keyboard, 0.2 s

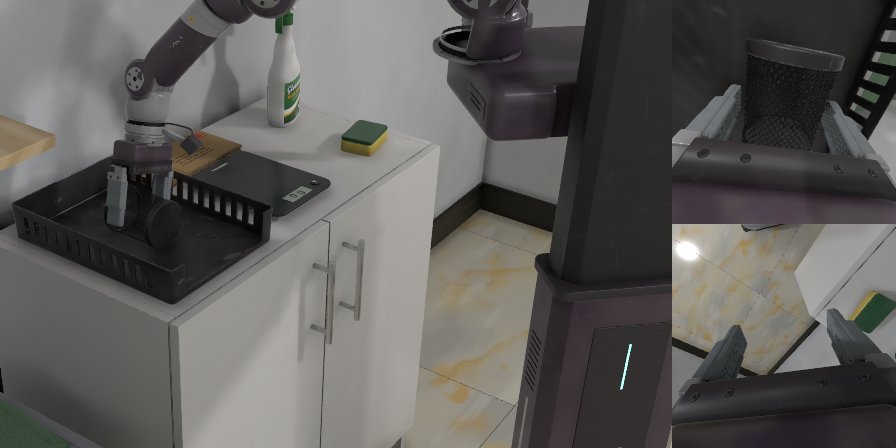R 318 692 1890, 0 100 0, -98 0 -20, 94. L -292 871 1561, -8 94 -32, -53 -31 -79, 94. Camera 914, 2 49 87, 100 -4 0

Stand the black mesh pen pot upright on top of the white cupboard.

L> x39
